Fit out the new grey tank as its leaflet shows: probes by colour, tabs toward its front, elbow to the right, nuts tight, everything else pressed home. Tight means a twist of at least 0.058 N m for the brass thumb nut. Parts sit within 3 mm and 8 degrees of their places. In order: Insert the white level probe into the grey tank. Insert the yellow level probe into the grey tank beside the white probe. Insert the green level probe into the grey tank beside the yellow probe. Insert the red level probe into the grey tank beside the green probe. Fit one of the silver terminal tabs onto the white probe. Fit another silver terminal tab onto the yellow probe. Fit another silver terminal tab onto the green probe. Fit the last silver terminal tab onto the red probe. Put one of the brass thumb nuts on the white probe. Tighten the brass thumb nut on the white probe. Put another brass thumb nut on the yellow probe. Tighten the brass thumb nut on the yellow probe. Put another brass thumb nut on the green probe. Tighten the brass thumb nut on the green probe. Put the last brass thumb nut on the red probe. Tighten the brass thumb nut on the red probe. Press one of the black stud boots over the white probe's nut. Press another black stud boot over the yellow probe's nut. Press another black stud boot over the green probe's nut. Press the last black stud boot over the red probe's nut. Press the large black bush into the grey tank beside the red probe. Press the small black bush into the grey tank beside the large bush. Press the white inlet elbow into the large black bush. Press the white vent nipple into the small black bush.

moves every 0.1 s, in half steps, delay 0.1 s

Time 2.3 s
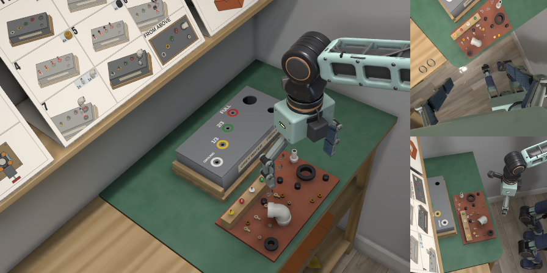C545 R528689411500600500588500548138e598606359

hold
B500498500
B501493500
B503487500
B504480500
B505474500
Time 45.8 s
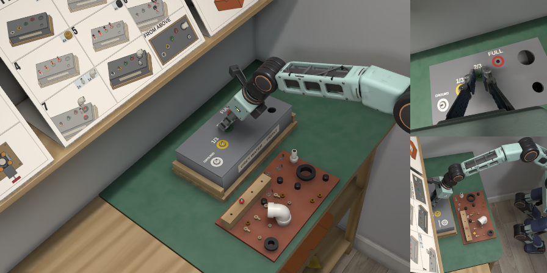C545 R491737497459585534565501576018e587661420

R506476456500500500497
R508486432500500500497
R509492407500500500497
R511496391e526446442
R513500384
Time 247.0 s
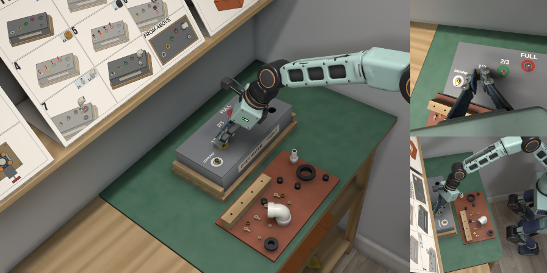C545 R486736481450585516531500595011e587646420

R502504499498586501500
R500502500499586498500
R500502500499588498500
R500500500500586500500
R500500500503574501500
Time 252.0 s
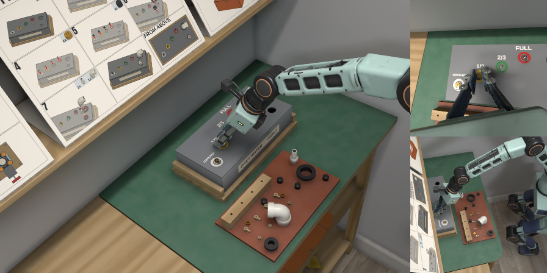C545 R486737481451585518535500594017e586646419

R501500502499454503483
R498500501498482501500
R500500500498510501500
R500500500498536501500
R500502500500560500500
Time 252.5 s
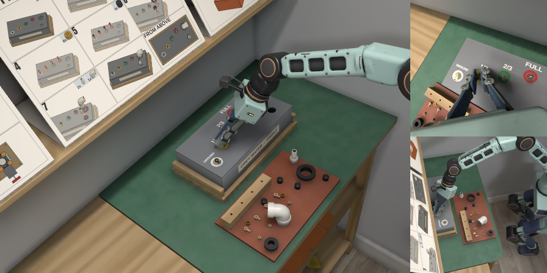C545 R486736482447585502505501600011e590650429

R500502500499576498500
R500502500499580498500
R500502500497584499500
R501502502498586501500
R501502502500590500500
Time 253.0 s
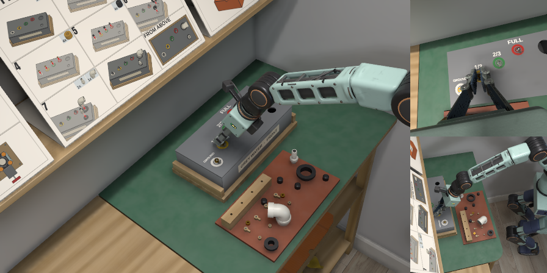C545 R486737481461585534566501575011e578645407

R500500500502588499500
R500500500502580499500
R500500500501560502500
R500500500501538502510
R500500500500510500506
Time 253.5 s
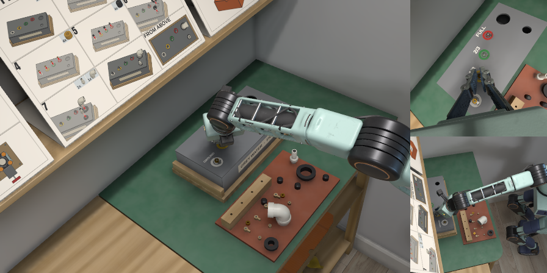C545 R487737481495585552599500510011e558659392

R500502500500486500500
R501500502500458500500
R500500500500436500500
R502500499498422501500
R499502498498412501500
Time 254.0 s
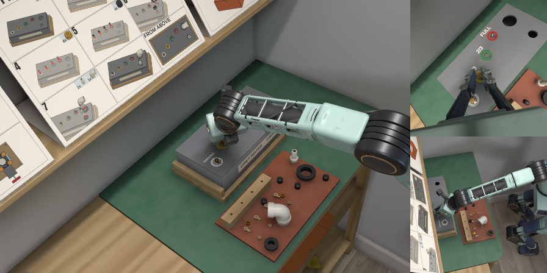C545 R486737482484585550595499531017e564653393

R500500500499410503500
R500498500499414503500
R500496500498416501500
R498496501498418501500
R498498501499424503500e536530587
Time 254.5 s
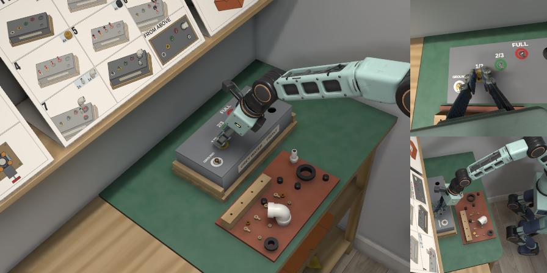C545 R486737481453585522543500590017e585645416

R500500500499442503500
R500500500498464501483
R500500500498494501500
R499500503498520501500
R500502500500546500500
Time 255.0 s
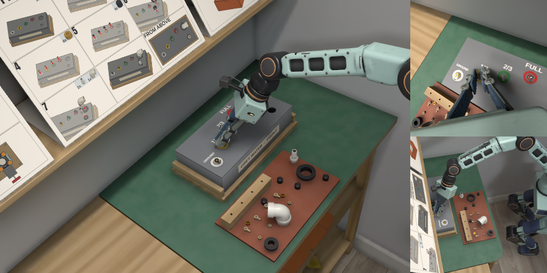C545 R486736482446584501502500600012e590650429

R500502500499566498500
R500504500499578498500
R500504500500584500500
R500504500498586501500
R501504502497588499500
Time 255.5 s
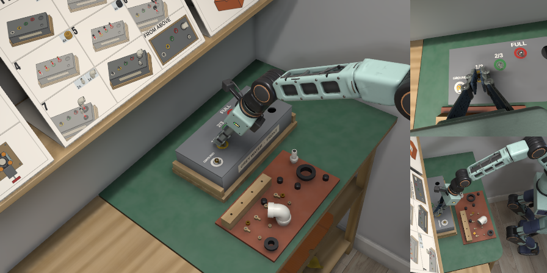C545 R486737481457585531559500581011e580645409

R501502502500588500500
R500502500502584499500
R500500500502574499500
R500500500500554500500
R500500500501530502510
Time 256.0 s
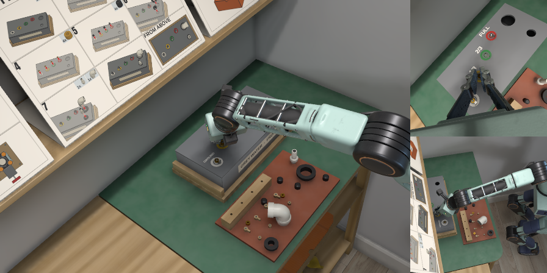C545 R487737481492585552599499517011e559658392

R500500500501500502506
R500502500501474502500
R500500500500448500500
R500500500500430500500
R502500499498418501500
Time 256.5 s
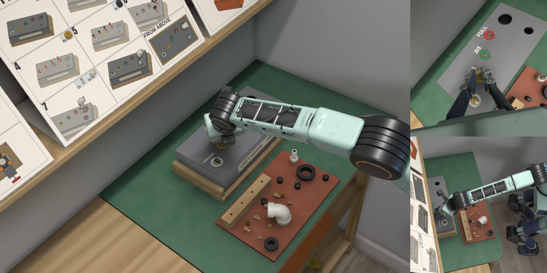C545 R486737481488585551597500524017e561656392

R500502500498410501500
R500500500498412501500
R500498500498416501500
R500496500498416501500
R498496501499418503500
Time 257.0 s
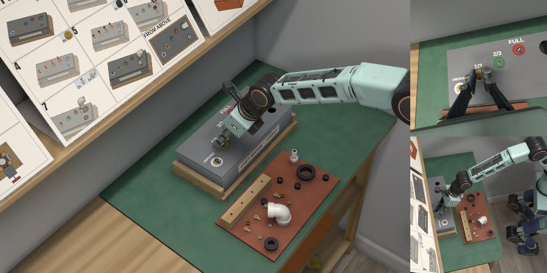C545 R486737481455585527552500586017e582645413

R498498501497430503500
R500498500496450502500
R500500500498470501500
hold
hold
